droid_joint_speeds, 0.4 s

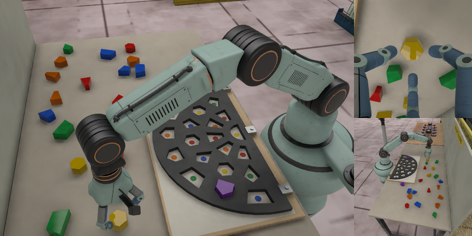R joints -17 46 59 -2 71 18, 612 183 72, 0 0 -100, 100 -2 0, 56, tips 0 -36 146, 31 18 147, -31 18 146. Torso joints 308. Base. Camera 576 585 742, -19 -70 -69, -97 24 2

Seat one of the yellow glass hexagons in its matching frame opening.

[0.02, 0.01, 0.14, 0.00, -0.15, -0.10, 0.60, 0.000, 0.000, 0.000, 0.000, 0.000, 0.000, 0.000, 0.000, 0.000, 0.000, 0.000, 0.000, 0.000]
